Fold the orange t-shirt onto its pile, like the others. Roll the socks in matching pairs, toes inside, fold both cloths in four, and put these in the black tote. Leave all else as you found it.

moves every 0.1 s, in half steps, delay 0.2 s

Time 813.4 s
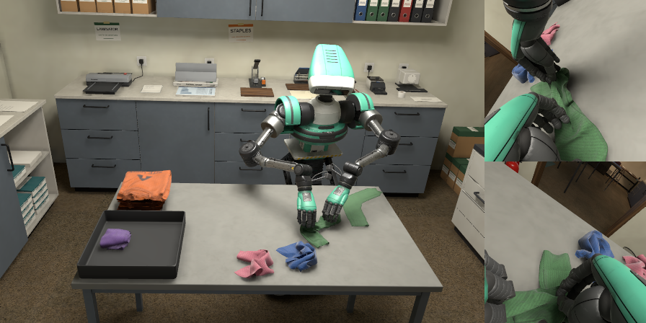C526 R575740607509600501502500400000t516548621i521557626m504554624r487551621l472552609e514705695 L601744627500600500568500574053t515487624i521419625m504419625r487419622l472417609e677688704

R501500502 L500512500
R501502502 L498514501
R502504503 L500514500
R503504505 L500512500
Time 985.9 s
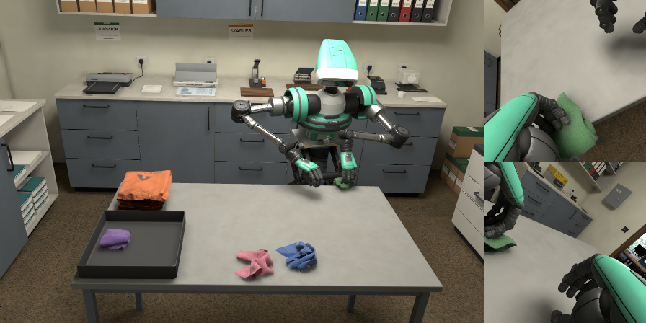C526 R591736685527594478573466441026t515527624i521567625m504567625r487568621l473570610e500675762 L631743712498599515486484598048t515484624i521421625m504421625r488420621l472419610e710701754

L497510511477500497500t500505500i500494500m500493501r500494500l500496500
L499510510480500498500
L501510509482500497500t500505500i500494499m500493500r500494500l501497500
L501510509482500497500l500497500
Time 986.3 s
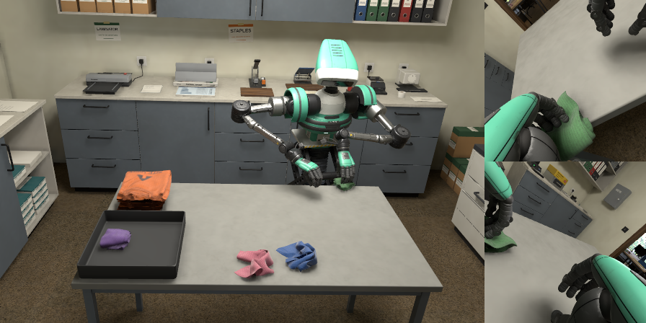C526 R591736685527594478573466441026t515527624i521567625m504567625r487568621l473570610e500675762 L631744713500600498486502599058t515488624i521415625m504415625r488415621l472415610e711702755

L498510508482500497500m499496500
L499512506477500497500m499498501
L500512504475498497500i500501501m499500501r500501500l500501500e498502501
L502512503475498497500i501502501m500501501e497502499
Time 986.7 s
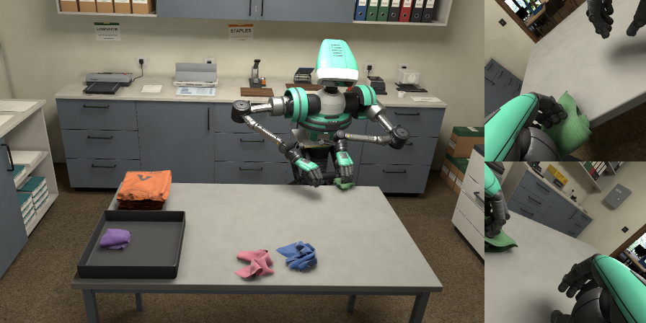C526 R591736685526594478573466441026t515527624i521567625m504567625r487568621l473570610e500675762 L631746715503599484486516598066t515492624i521411624m504411625r488410621l472411609e711704756

L499512503473500498500l500498499e496506500
L499514503473500498500r500502501e493510500
L499514503474500495500t500501500r499501501l499496499
L499514503474500495500l499496499
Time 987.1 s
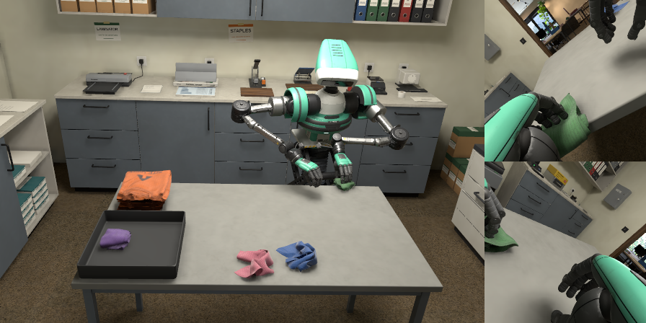C526 R591736685526594478573466441026t515527624i521567625m504567625r487568621l473570610e500675762 L631747715505594467486533593065t515492624i521412625m504412625r488411621l473415610e710704756

L501512502477500497500t500499500r500505500l499501499
L501508497483502499500t501493500i500504500m500502500r501506500l500504500
L500506496487502498500t500498500i500503500r501501500l500500499
L501506494487500498500t500497500i500505500m500505500r500504500l500501500
